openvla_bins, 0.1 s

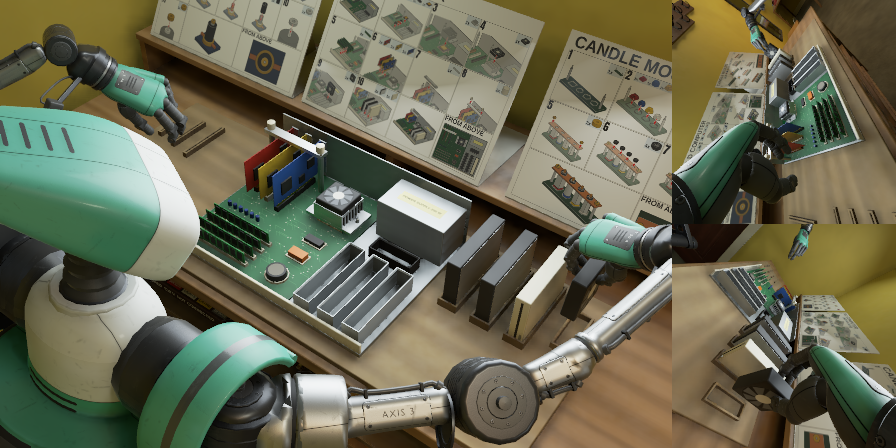R 380 71 1203, 8 43 90, -77 -54 33, 20, tips 16 29 124, 24 63 125, 6 64 125, -10 40 60, -21 40 54. L -303 -160 1388, 15 45 88, -96 -16 25, 30, tips 14 -24 124, 24 -69 125, 7 -70 125, -10 -40 66, -21 -39 60. Base. Camera 1026, 0 -74 -68

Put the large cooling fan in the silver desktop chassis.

120 117 124 129 137 136 14 128 128 128 128 128 128 128 128 128 128 128 127 128 129 127 128 128 128 128 128 128 80 128 128 128 128 128 128 128 128 128 128 128 128 128 128 128 128 128 128
